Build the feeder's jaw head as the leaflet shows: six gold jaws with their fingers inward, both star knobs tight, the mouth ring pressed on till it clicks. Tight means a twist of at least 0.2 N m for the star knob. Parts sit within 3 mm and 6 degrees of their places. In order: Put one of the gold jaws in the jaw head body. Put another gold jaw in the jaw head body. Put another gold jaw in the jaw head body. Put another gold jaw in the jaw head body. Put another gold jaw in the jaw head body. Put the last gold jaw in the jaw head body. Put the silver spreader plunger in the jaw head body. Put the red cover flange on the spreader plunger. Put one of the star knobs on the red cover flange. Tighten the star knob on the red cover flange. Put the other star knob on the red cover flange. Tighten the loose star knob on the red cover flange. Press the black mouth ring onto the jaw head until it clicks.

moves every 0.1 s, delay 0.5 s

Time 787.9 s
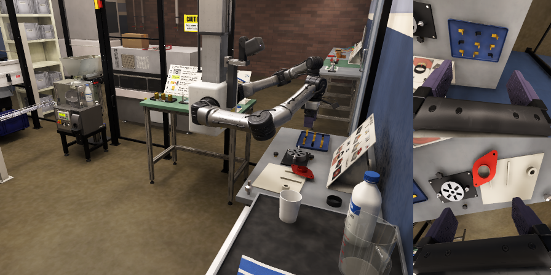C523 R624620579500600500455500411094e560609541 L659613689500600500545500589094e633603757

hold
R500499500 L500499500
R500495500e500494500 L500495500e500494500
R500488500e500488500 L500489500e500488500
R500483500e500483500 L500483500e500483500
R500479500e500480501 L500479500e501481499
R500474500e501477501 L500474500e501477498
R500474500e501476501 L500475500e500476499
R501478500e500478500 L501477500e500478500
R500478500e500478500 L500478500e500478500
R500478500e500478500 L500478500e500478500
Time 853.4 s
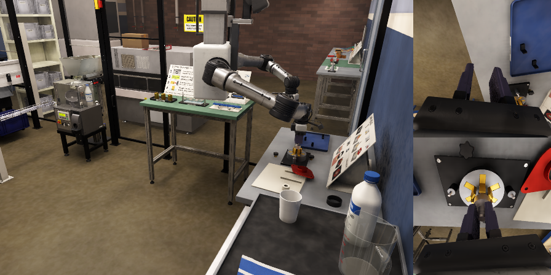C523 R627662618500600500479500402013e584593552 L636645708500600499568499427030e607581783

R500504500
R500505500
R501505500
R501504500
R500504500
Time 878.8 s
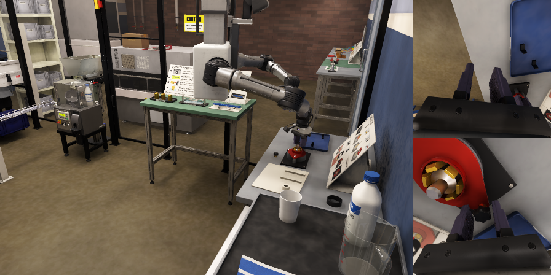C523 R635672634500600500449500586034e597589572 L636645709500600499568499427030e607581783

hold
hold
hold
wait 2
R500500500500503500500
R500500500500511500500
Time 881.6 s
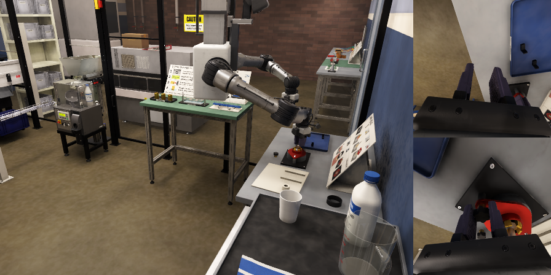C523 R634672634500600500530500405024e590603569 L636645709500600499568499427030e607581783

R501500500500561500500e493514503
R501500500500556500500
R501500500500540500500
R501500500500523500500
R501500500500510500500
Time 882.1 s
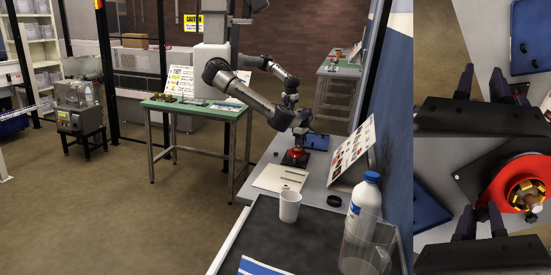C523 R634672634500600500427500432024e587610569 L636645709500600499568499427030e607581783

hold
hold
R501500500500500500510
hold
hold
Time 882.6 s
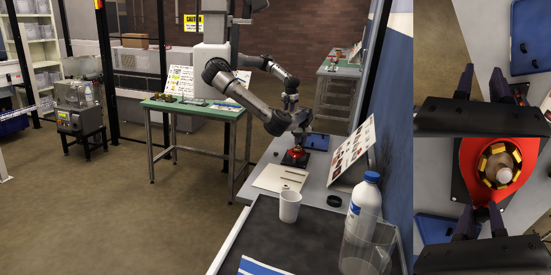C523 R634672634500600500400500499024e584616570 L636645709500600499568499427030e607581783

hold
R500500500
hold
R499500500500499500500
R500500500500493500500
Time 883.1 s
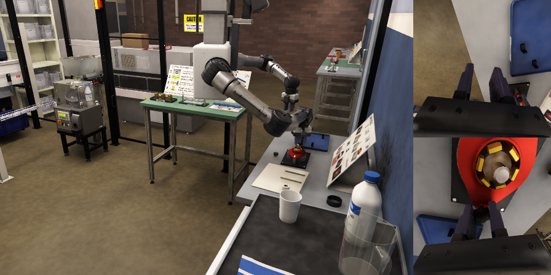C523 R634672634500600500400500500025e584617571 L636645709500600499568499427030e607581783

R500500500500484500500
R500500500500467500500e506489497
R500500500500450500500
R501500500500441500500
R500500500500439501500e507485498
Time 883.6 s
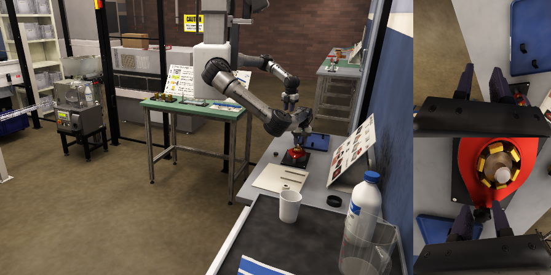C523 R635672634500600500400500499034e584617571 L636645708500600499568499427030e607581783

R500500500500439500500
R500500500500439500500
R499500500500438500500e507486499
R500499500500438500500
R500500499500439500500
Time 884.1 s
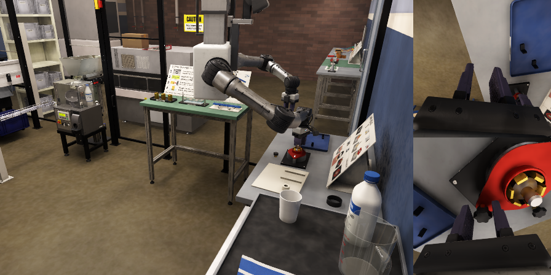C523 R635672634500600500430500429034e586612569 L636645708500600499568499427030e607581783

R500500500500439500500
R500500501500438500500e506487501
R500500500500438500500
R501500500500439500500
R500500500499439500500e506488503
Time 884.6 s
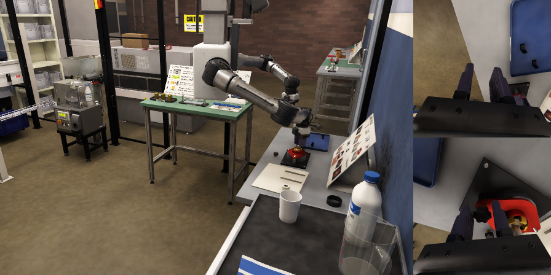C523 R635672634500600500534500406034e590604569 L636645708500600499568499427030e607581783

R500499500500439500500
R500499500500438500500
R500500500500439500500
R500500501500439500500e505489503
R500500500500439500500
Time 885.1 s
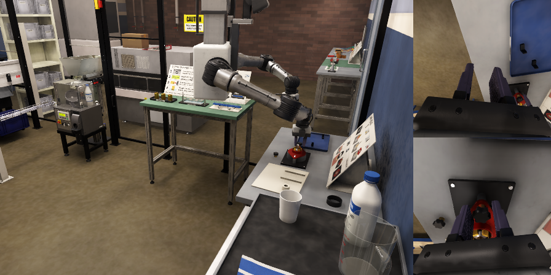C523 R635672634500600500599500490034e593599569 L636645708500600499568499427030e607581783

R500499499500438500500
R500500500500438500500
R500500500500440500500e504491504
R500500500500452500500
R500500500500468500500
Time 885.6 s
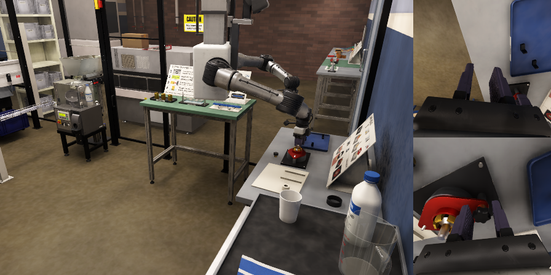C523 R635672634500600500553500585034e595593570 L636645709500600499568499427030e607581783

R500500500500484500500
R500500500
hold
hold
R500500500500500500466
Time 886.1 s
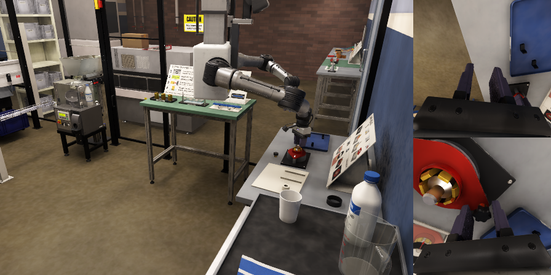C523 R635672634500600500457500590034e597589571 L636645709500600499568499427030e607581783

hold
hold
hold
R500500500
hold
R500500500500501500500
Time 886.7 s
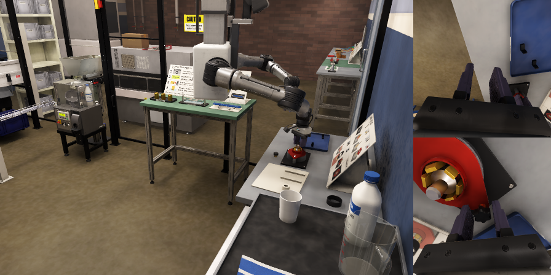C523 R635672634500600500449500586034e597589571 L636645709500600499568499427030e607581783

R500500500500507500500
R500500500500516500500
R500500500500533500500
R500500500500550500500e498504498
R500500500500559500500
R500500500500561500500
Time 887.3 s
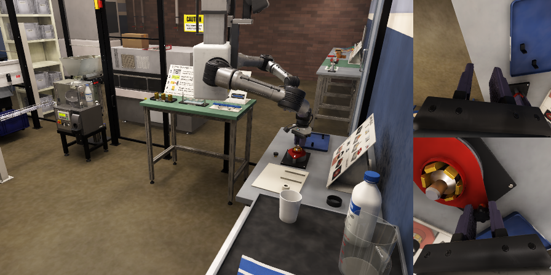C523 R635672634500600500450500587024e597589572 L636645708500600499568499427030e607581783

R500500500500561500500e497507498
R500500500500561500500
R500500500500562500500
R500500501500562500500
R500500501500561500500e497508499
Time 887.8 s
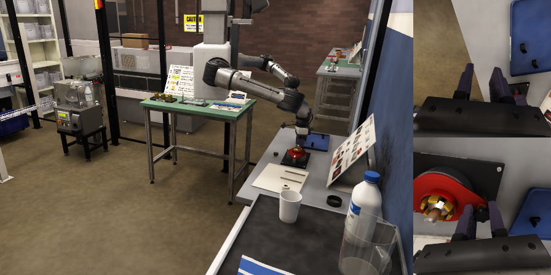C523 R635672634500600500526500597024e596591571 L636645708500600499568499427030e607581783

R500500501500561500500
R501500501500561500500
R501500501500562500500e496510500
R501500501500562500500
R501500501500562500500
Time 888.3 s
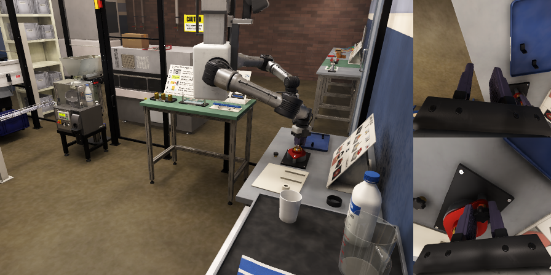C523 R634672634500600500598500519024e594596569 L636645708500600499568499427030e607581783

R501500501500561500500e495511500
R501500500500561500500
R501500500500561500500
R501500500500562500500e494513501
R501500500500562500500
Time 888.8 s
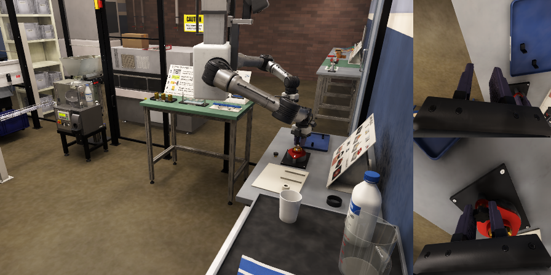C523 R634672634500600500560500420024e592601569 L636645708500600499568499427030e607581783

R501500500500561500500
R501500500500561500500e493513502
R501500500500561500500
R501500500500548500500
R501500500500532500500
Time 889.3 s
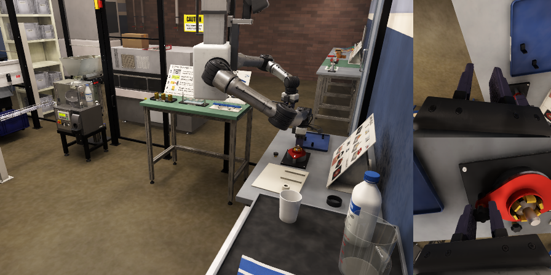C523 R634672634500600500454500411024e588608569 L636645709500600499568499427030e607581783

R501500500500516500500
hold
hold
R501500499500500500510
hold
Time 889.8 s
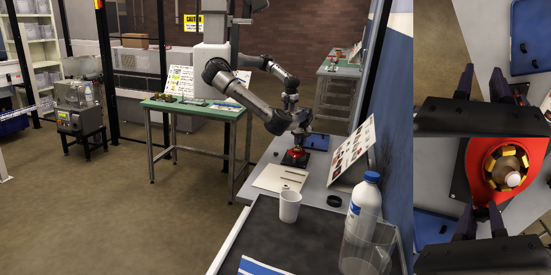C523 R634672634500600500400500490024e585615570 L636645709500600499568499427030e607581783

hold
R500500500
R499500501500499500500
R499500501500493500500
R500500500500484500500e504493498
R500500499500467500500
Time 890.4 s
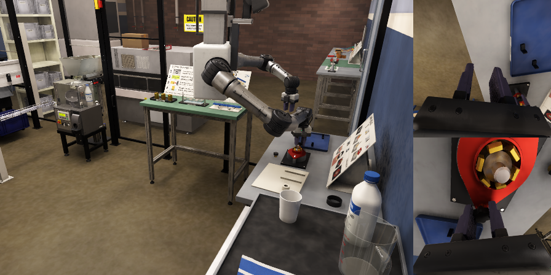C523 R635672634500600500400500500028e584616571 L636645709500600499568499427030e607581783

R500500499500450500500
R500500500500441500500e508485498
R500500500500439500500
R501499500500439500500
R500500500500439500500e507486499
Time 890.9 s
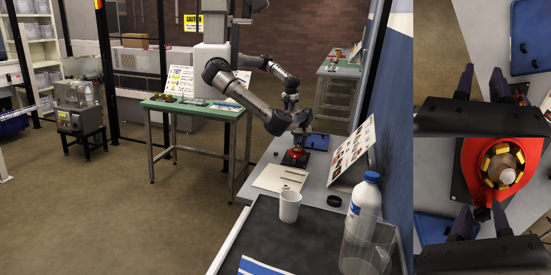C523 R635672634500600500401500489034e585615570 L636645709500600499568499427030e607581783

R499501500500439500500
R500500500500438500500
R500499500500439500500
R500500500500439500500e507486501
R500500500500438500500
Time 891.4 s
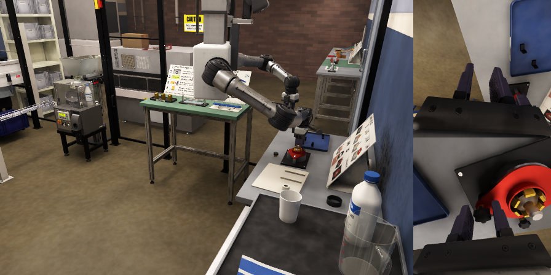C523 R635672634500600500457500410034e588608569 L636645708500600499568499427030e607581783

R501500500500438500500
R500499500500438500500
R500500500500439500500e506488503
R500500500500439500500
R500500501500439500500
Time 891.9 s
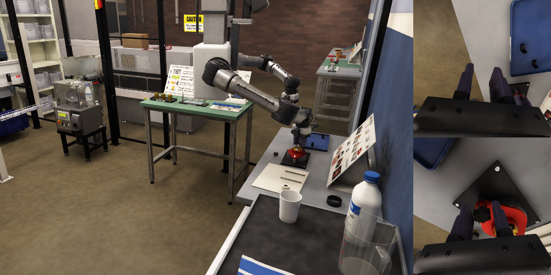C523 R634672634500600500563500422034e591602569 L636645709500600499568499427030e607581783

R500500501500438500500
R500500500500438500500e505489503
R500500499500439500500
R500499499500439499500
R500500500500438500500
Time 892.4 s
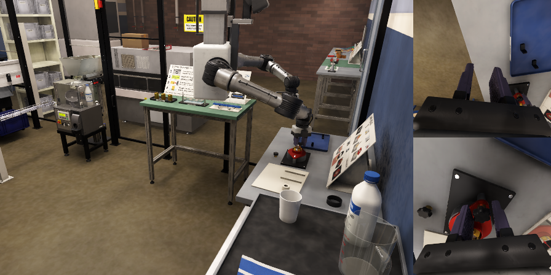C523 R635672634500600500597500523034e594596570 L636645708500600499568499427030e607581783

R500500500500439500500e504491504
R500500501500452500500
R500499500500468500500
R500500500500484500500
hold
